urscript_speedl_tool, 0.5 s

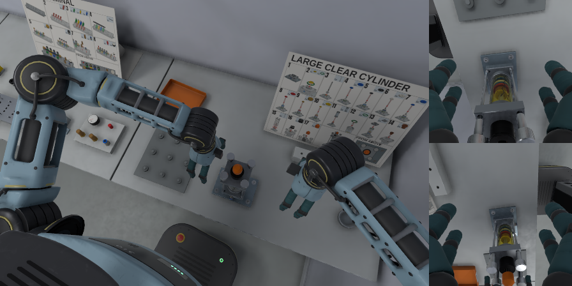R 178 634 130, 0 100 0, -47 0 -88, 100, tips 18 -58 131, 19 58 131, -19 58 131, -19 -58 131. L -53 703 232, 0 100 1, 46 -1 89, 100, tips 18 58 131, 19 -58 131, -19 -58 131, -19 58 131. Base. Camera 886, -4 93 38, 100 5 0

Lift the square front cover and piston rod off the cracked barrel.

speedl(in_tool([0.014, -0.008, -0.013, 0.00, 0.01, -0.14]), a=5) # right
rq_move(26) # right
set_thumb([0.000, 0.000, 0.000]) # right
set_index([0.000, 0.000, 0.000]) # right
set_middle([0.000, 0.000, 0.000]) # right
set_ring([0.000, 0.000, 0.000]) # right
speedl(in_tool([-0.130, 0.001, 0.011, 0.01, -0.01, -0.13]), a=5) # left
rq_move(26) # left
set_thumb([0.000, 0.000, 0.000]) # left
set_index([0.000, 0.000, 0.000]) # left
set_middle([0.000, 0.000, 0.000]) # left
set_ring([0.000, 0.000, 0.000]) # left
set_base([0.000, 0.000, 0.000])
